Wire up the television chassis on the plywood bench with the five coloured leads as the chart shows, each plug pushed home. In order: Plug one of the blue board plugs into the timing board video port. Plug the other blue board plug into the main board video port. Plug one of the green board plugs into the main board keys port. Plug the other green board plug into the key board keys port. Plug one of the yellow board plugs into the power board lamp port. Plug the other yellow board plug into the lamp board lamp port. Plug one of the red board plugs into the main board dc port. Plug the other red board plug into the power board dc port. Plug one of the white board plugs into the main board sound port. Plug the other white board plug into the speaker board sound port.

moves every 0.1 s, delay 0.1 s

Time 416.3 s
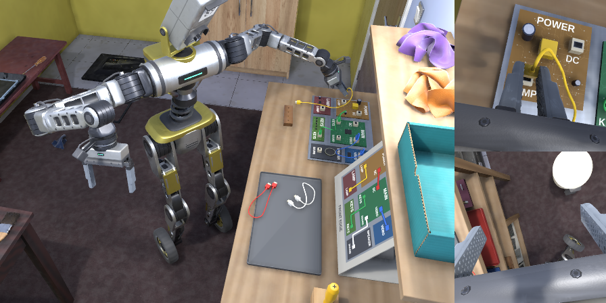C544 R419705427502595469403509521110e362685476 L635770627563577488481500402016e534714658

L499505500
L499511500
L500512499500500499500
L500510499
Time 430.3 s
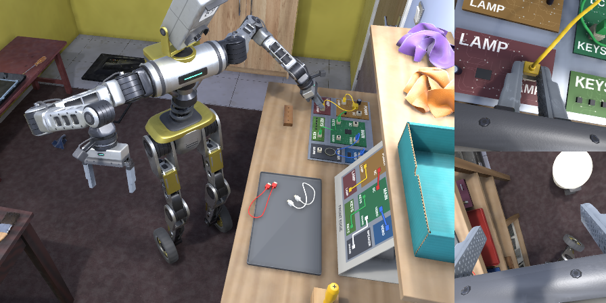C544 R419705427502595469403509521110e362684476 L607779614562577488481500402030e523707664

hold
L498498501
L495492502
L492487502e495487503
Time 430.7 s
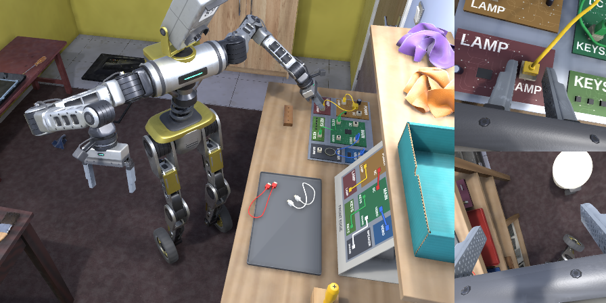C544 R419705427502595469403509521110e362684476 L607778614562577488481500402030e523707664

L492486501e496481504
L494489500
hold
hold
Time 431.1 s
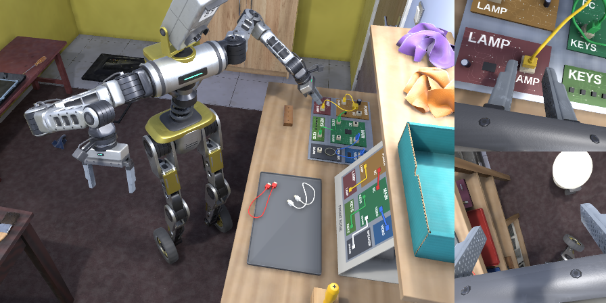C544 R419705427502595469403509521110e362685476 L604773615562577488481500402030e521701665

hold
L500500500
L499498500
L494488500
L489478497502502500500
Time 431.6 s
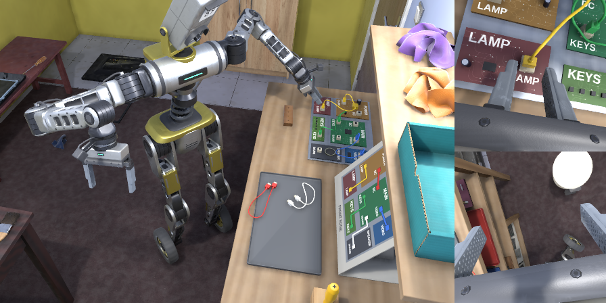C544 R419705427502595469403509521110e362685476 L603772615562578488481500402030e520700665

L487472482507505500500
L488471466511509501500
L491476452514512502500e541495489
L494482445516514502500
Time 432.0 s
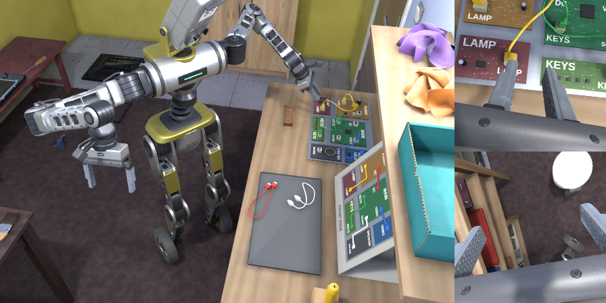C544 R419705427502595469403509521110e362685476 L598760605560579492471512405030e522694665

L497487443517516503500
L497490444517516504500
L496492446517516504500
L495493448517517504500
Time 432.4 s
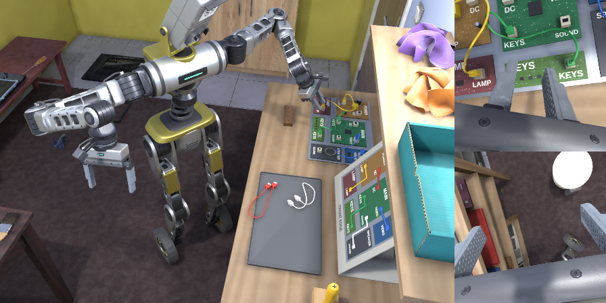C544 R419705427502595469403509521110e362684476 L597754580555584499449532420030e549693653

L492494451517517504500
L489496453516517504500
L485497455516517503500
L482498457517517503500
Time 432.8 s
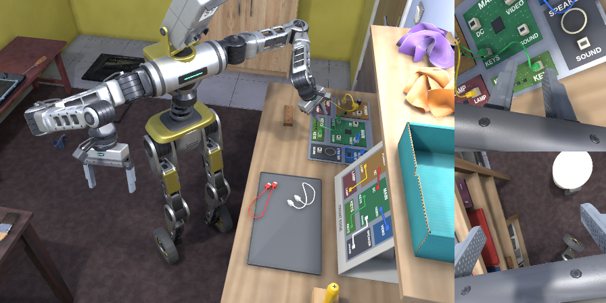C544 R419705427502595469403509521110e362684476 L593752559550586507429545446030e569695630

L479500458518516503500e520501437
L476502460518516503500e513499435
L473502463518516503500e507498438
L469504465518515503500e501497437
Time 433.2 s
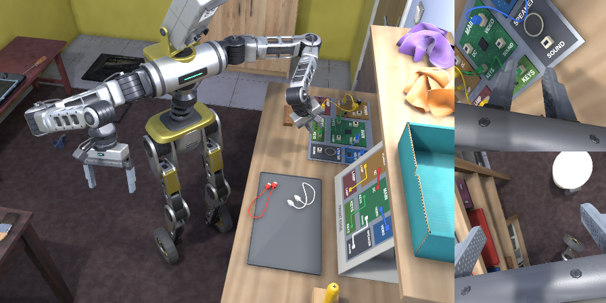C544 R419705427502595469403509521110e362685476 L583752541549585518417552479030e578696602

Re500500500 L466506467518515504500e494489436
L465506468518515504500e487480435
L464506468518515505500e479478434
L463506468519514506500e471481434
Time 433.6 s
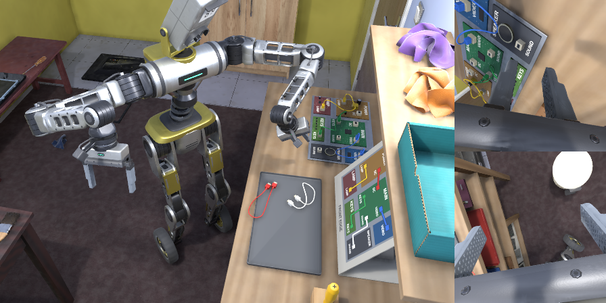C544 R419705427502595469403509521110e362685476 L569755526550581531413548513030e576691574

L461507467519513506500e464482437
L460508466518513506500e458492441
L458508464518513507500e455506447
L456509463519512508500e449513451
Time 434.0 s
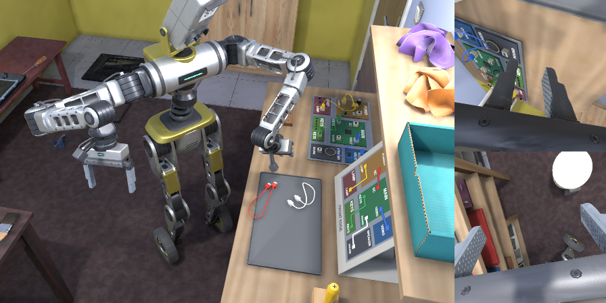C544 R419705427502595469403509521110e362685476 L552758511549575543415532542030e561685546

L456512462517512509500e444519455
L458515462515511509500e443528463
L466520467512508508500e446533474
L475523474509506506500e451536483
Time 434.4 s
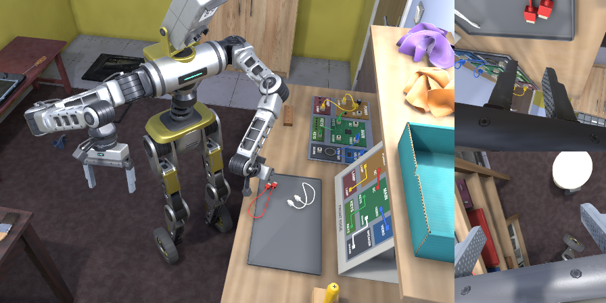C544 R419705427502595469403509521110e362685476 L533763495547569554421507561030e538693526

L489523485504504503500
L499520494
L503512498
hold
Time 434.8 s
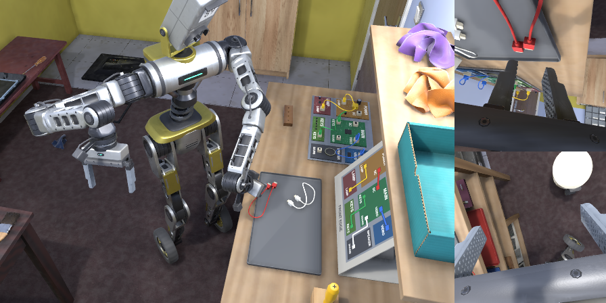C544 R419705427502595469403509521110e362685476 L529772489547568556423500564030e523706522

L501501500
L501500500500500500500
hold
hold
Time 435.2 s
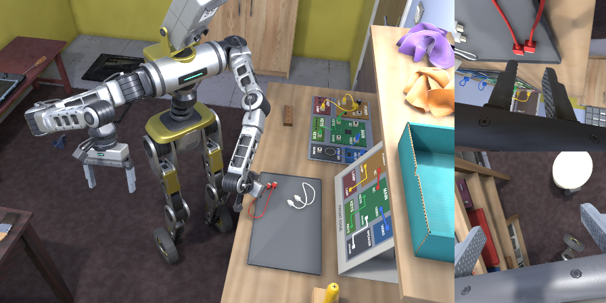C544 R419705427502595469403509521110e362685476 L529773489547568556423500564030e523706522

L505506506500498500493
L510512512499495500500
L514516515499494501500
L513518516499494501500
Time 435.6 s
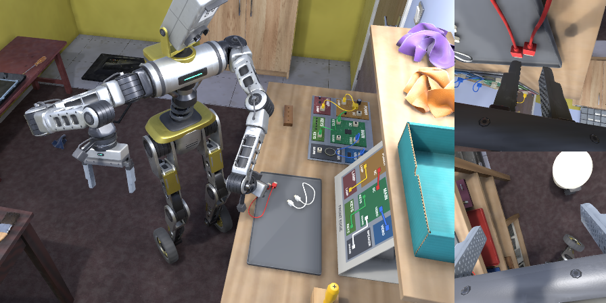C544 R419705427502595469403509521110e362685476 L532776492544569558420500561023e526707523

L510518513499495501500
L506515508500497500500
L503511504500498500500
L501508502
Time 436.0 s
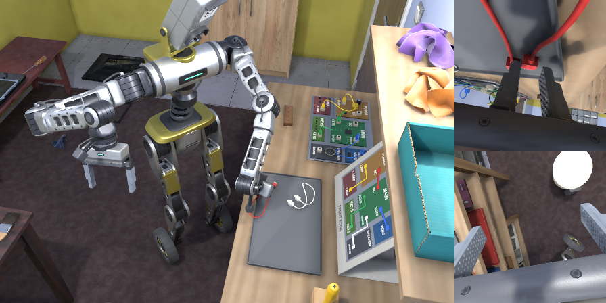C544 R419705427502595469403509521110e362685476 L536783497540569560417500556023e532711525

hold
hold
L500500500
hold
L500500500500500500477
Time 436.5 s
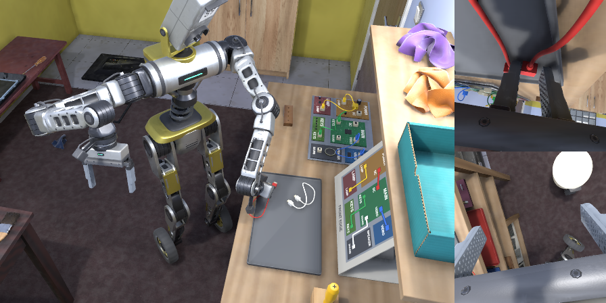C544 R419705427502595469403509521110e362685476 L536785498540570560417500555023e532712526

hold
L501500499
hold
hold
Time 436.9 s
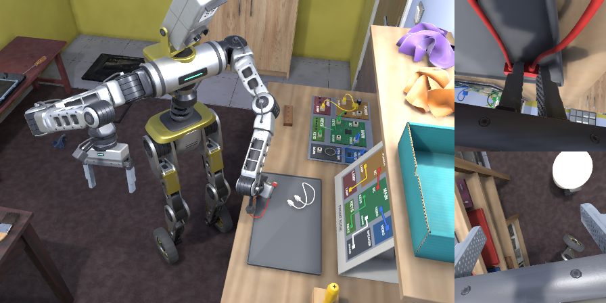C544 R419705427502595469403509521110e362685476 L537784497540570560416500555016e532712526

hold
L500487500
L500471500
L500457500497497500500e520466504
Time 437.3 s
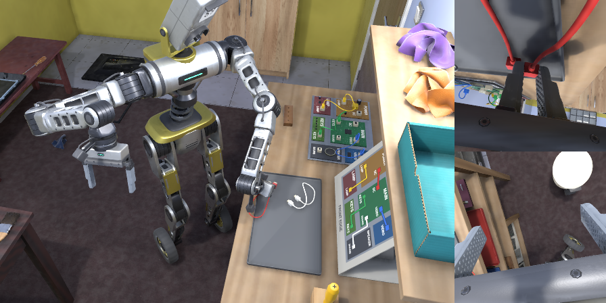C544 R419705427502595469403509521110e362685476 L537781497540570560417500555016e533711526

L500448502494493500500e523458505
L501443503491488502500e526449512
L501443505489484505500e528450518
L501447506488481508500e527453523
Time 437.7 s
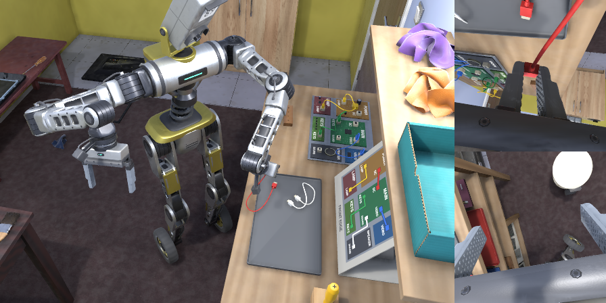C544 R419705427502595469403509521110e362684476 L537758498531577556410504544016e543693529

L501452506489480510500e526461528
L501456506489479511500
L501458506490479510500
L501460506491479510500
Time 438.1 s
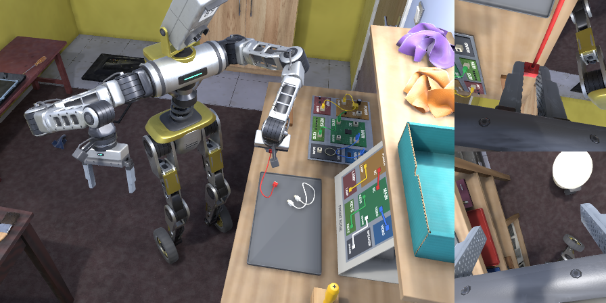C544 R419705427502595469403509521110e362685476 L537737501504588547401496515016e554676541

L501461507492479510500e520485532
L501461508492478510500e518485534
L502460511493477509500e517486537
L504460516494477508500e517488541
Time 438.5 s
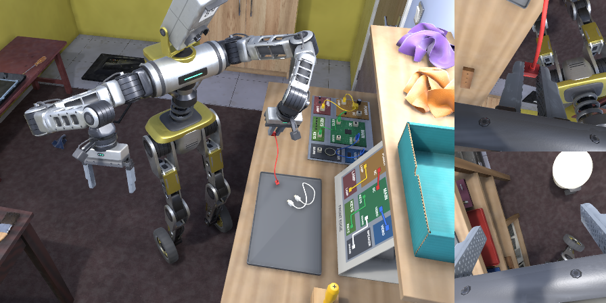C544 R419705427502595469403509521110e362685476 L537720504478592531403482484016e563669556

L505461523494477507500e516489545
L507466534496476504500
L509472544497476502500
L512483552498476500500
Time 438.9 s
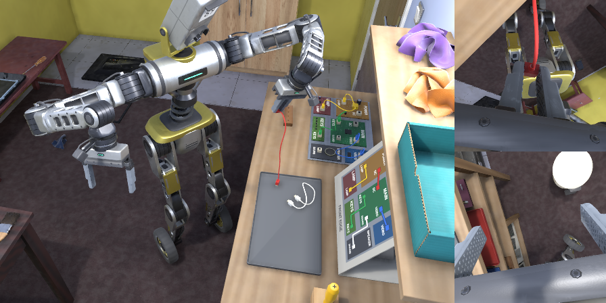C544 R419705427502595469403509521110e362685476 L540704516463592513416473453016e570664577

L514495557500475498500
L514506559501476497500
L515513559502477496500
L519517558502478494500
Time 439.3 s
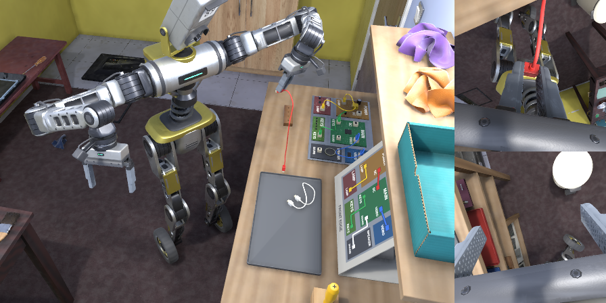C544 R419705427502595469403509521110e362685476 L545703541464593497438473426016e574671608

L524519556503479492500
L532521551504480490500
L539524546504482488500
L544526537505485486500
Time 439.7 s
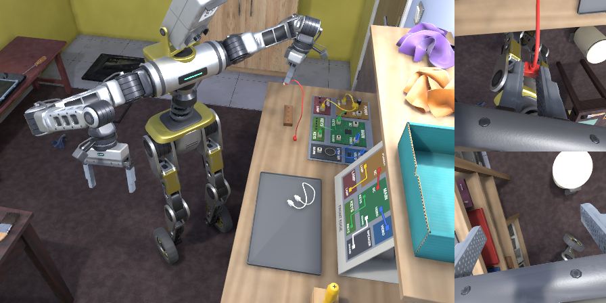C544 R419705427502595469403509521110e362685476 L556711564477597490462482409016e568691631

L548526529505487484500e485519519
L554527521505489481500e487510515
L559528516505491477500
L563529513504494475500
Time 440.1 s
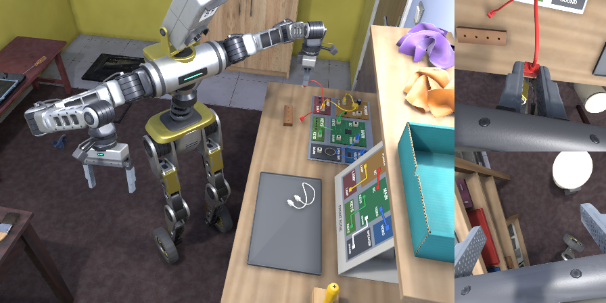C544 R419705427502595469403509521110e362685476 L578723576503600494478495403016e561701641

L563530512504496475500
L563530511502498475500
L562529511501500476500e489507510
L560530511499501479500e491507507
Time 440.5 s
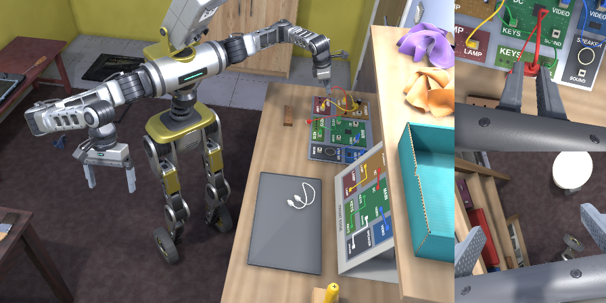C544 R419705427502595469403509521110e362685476 L604736581538593499484505401016e556703646

L558532509498501481500e494504505
L554537509495502484500
L550542508493504487500
L540543506494504491500
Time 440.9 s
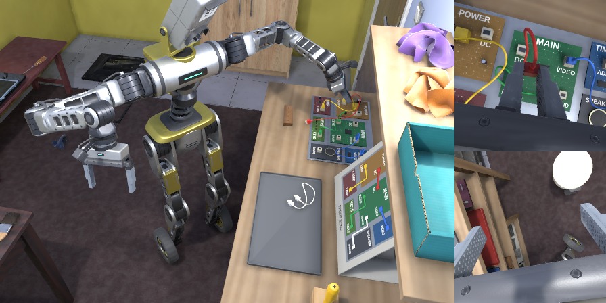C544 R419705427502595469403509521110e362684476 L628751585559580493484503401016e553705648

L528541503
L517534501500501498500e515488487
L510527501e513488488
L505517501e509491492
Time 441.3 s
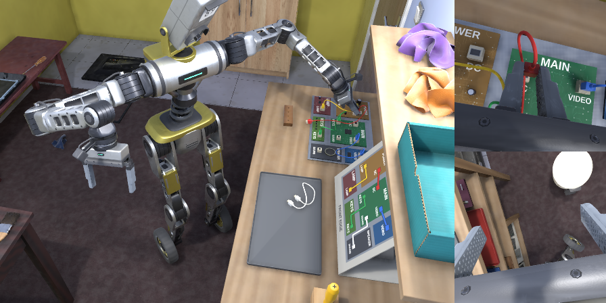C544 R419705427502595469403509521110e362684476 L639767587564576488482499402016e557702645

hold
L500501500
hold
hold
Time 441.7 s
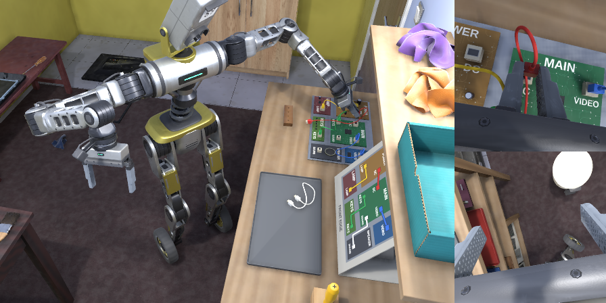C544 R419705427502595469403509521110e362685476 L639770587564576488481500402016e559700643

L501501505500501499500
L503502512500500498500
L504506516499500497500e495497506
L504510517499500496500e496497504
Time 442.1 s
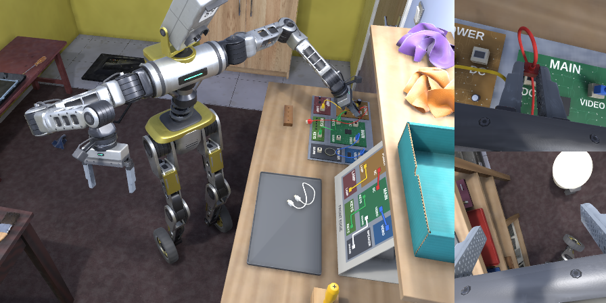C544 R419705427502595469403509521110e362685476 L640770590565575488481500402016e558700644

L502511508499500495500e500498500
L499510493499500495500e507496493
L496507486500500496500e510495490
L497500485e507497492
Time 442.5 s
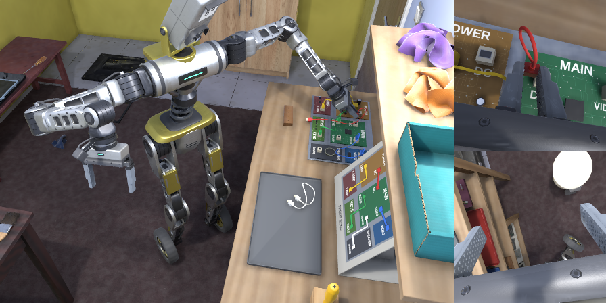C544 R419705427502595469403509521110e362684476 L641775591570570486481500402016e559699643

L498497489e505498495
L498496493e503497497
L498498497
L500499498
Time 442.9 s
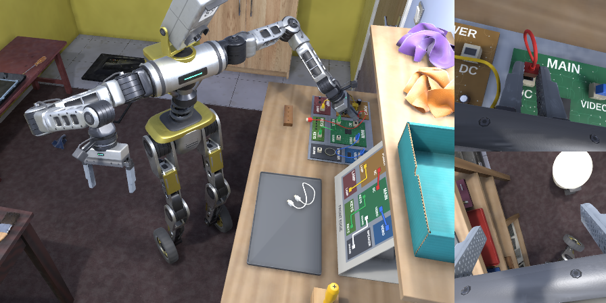C544 R419705427502595469403509521110e362684476 L640774587571569487481501402016e561697641

hold
hold
L500503501
L500505501
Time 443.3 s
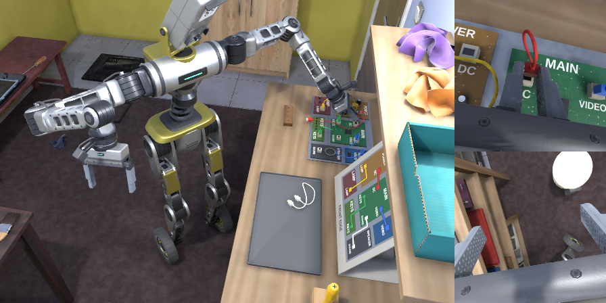C544 R419705427502595469403509521110e362684476 L640774587571569487481500402016e561697641

L500505500
hold
L499501500
hold
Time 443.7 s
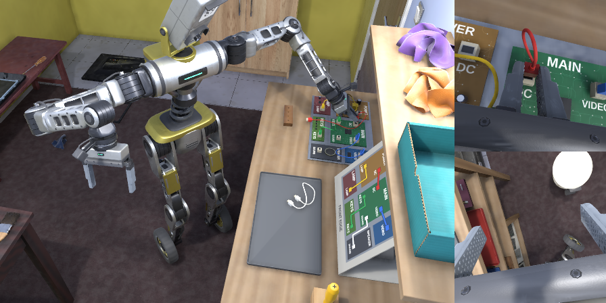C544 R419705427502595469403509521110e362684476 L640776587571569487481500402016e562697640

L500500500
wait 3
L500502500
L500504500
L500505500
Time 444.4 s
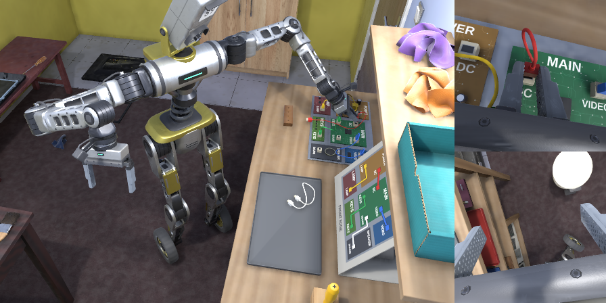C544 R419705427502595469403509521110e362684476 L640776587571569487481500402016e562697640

L500506500
L500508501
L500510501
L500513501500500501500
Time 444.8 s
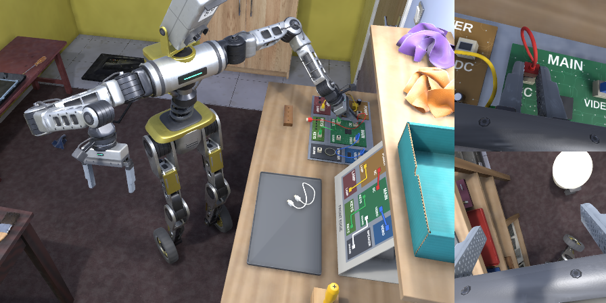C544 R419705427502595469403509521110e362684476 L639777587571569487481500402016e563697639

L500516500
L500513500
hold
L500507500
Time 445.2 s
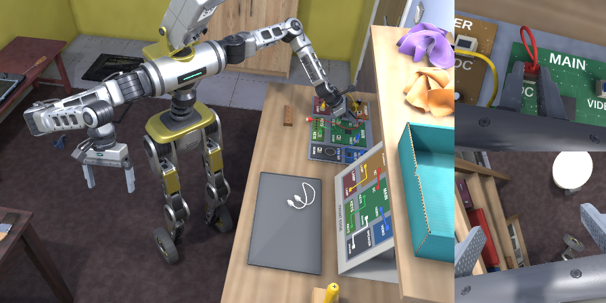C544 R419705427502595469403509521110e362684476 L639779587573567486482500402016e564697637

L500503500
L500501500
L500499500
hold
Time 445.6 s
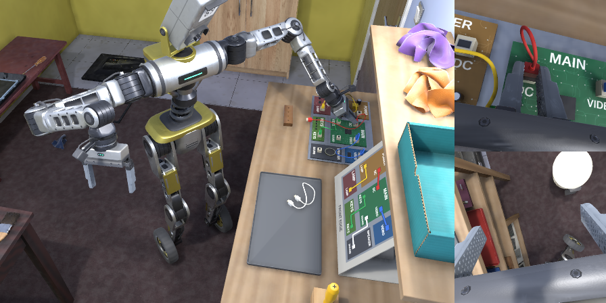C544 R419705427502595469403509521110e362684476 L640779587571569486481500402016e563697638

hold
hold
L500499500500500500514
hold
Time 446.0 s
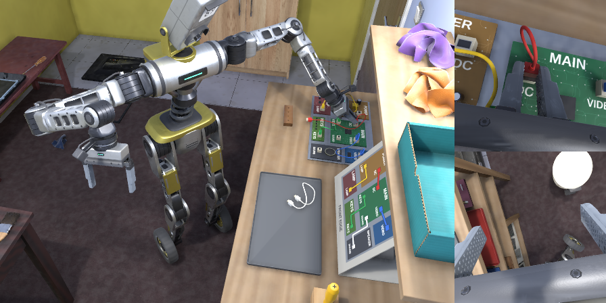C544 R419705427502595469403509521110e362684476 L640779587571569486481500402016e563697638

hold
hold
L498497500
L494492501
L492488502
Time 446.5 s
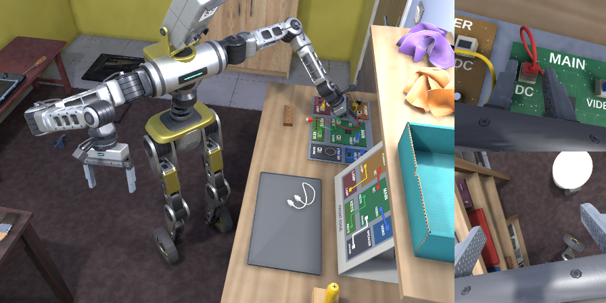C544 R419705427502595469403509521110e362684476 L639778587571569486481500402030e563697639

L491487503
L493489502
hold
hold
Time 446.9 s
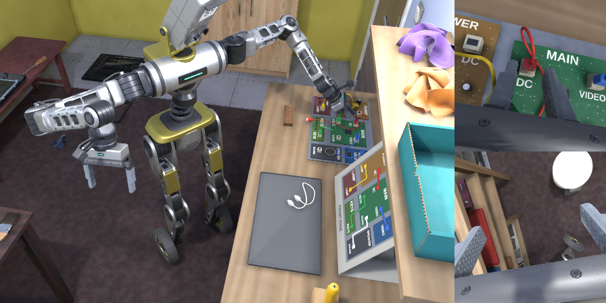C544 R419705427502595469403509521110e362684476 L636773587571569486481500402030e559697643

hold
hold
L493490501500500501500
L487479503501500504500
